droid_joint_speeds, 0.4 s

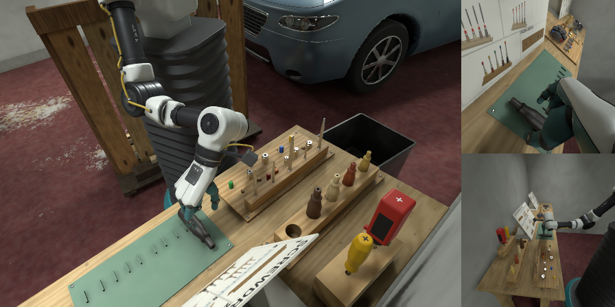R joints 12 22 84 -15 -101 97, 396 -489 68, 3 -1 -100, -25 -97 0, 35, tips 15 13 124, 15 81 126, 7 44 74, -10 40 66, -22 39 59. Torso joints 432. Base. Camera 669 -753 598, -41 61 -68, 87 48 -9

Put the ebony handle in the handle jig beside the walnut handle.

[0.07, 0.07, -0.17, 0.12, -0.21, 0.07, 0.64, 0.000, 0.000, 0.000, 0.000, 0.000, 0.000, 0.000, 0.000, 0.000, 0.000, 0.000, 0.000, 0.000, 0.000, 0.000, 0.000, 0.000, 0.000, 0.000]
